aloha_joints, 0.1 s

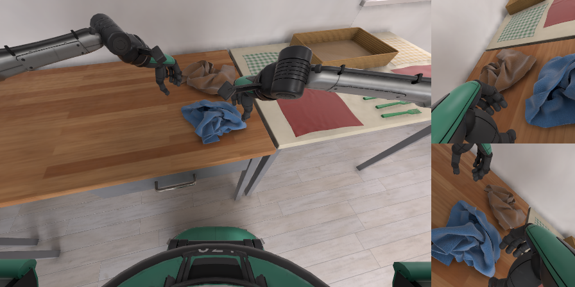R joints 92 51 -90 126 47 -69 66, 479 -74 928, 8 1 -100, 96 29 8, 50, tips 15 15 125, 21 79 125, 4 79 125, -13 80 122, -28 82 110. L joints 95 51 -90 97 75 -51 22, 591 149 923, 1 -2 -100, -87 49 -2, 40, tips 15 -21 124, 21 -75 125, 4 -76 125, -12 -76 122, -28 -78 109. Torso joints 229. Base. Head 0 49. Camera 137 0 1266, 55 0 -84, 0 -100 0
[1.652, 0.898, -1.578, 1.696, 1.308, -0.885, 0.376, 0.41, 0.015, -0.021, 0.124, 0.021, -0.075, 0.125, 0.004, -0.076, 0.125, -0.012, -0.076, 0.122, -0.028, -0.078, 0.109, 1.611, 0.893, -1.566, 2.203, 0.821, -1.206, 1.151, 0.52, 0.015, 0.015, 0.125, 0.021, 0.079, 0.125, 0.004, 0.079, 0.125, -0.013, 0.080, 0.122, -0.028, 0.082, 0.110, 0.229, 0.000, 0.000, 0.000, -0.001, 0.850]

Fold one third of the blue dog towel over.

[1.663, 0.795, -1.596, 1.634, 1.244, -0.981, 0.542, 0.39, 0.015, -0.021, 0.125, 0.021, -0.073, 0.125, 0.004, -0.075, 0.125, -0.012, -0.074, 0.122, -0.028, -0.077, 0.109, 1.610, 0.893, -1.565, 2.203, 0.821, -1.205, 1.151, 0.52, 0.015, 0.014, 0.125, 0.021, 0.080, 0.125, 0.004, 0.079, 0.125, -0.013, 0.080, 0.122, -0.028, 0.081, 0.110, 0.229, 0.000, 0.000, 0.000, -0.003, 0.848]
